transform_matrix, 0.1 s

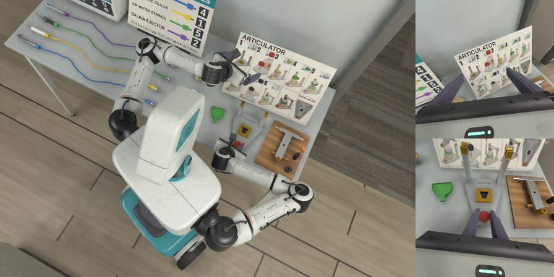R 407 -7 33, 64 16 -75, 24 -97 -1, 31. L 557 161 296, 77 6 -64, 8 -100 0, 128. Base. Camera -90 -255 1426, 28 24 -93, 74 -67 5
right matrix: 0.732 0.238 0.639 0.407 0.175 -0.971 0.161 -0.007 0.659 -0.006 -0.753 0.033; gripper: 0.031
left matrix: 0.638 0.075 0.766 0.557 0.049 -0.997 0.057 0.161 0.768 0.001 -0.640 0.296; gripper: 0.128
base: 0.000 0.000 0.000

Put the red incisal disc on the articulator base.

right matrix: 0.733 0.238 0.637 0.407 0.176 -0.971 0.161 -0.008 0.657 -0.007 -0.754 0.032; gripper: 0.048
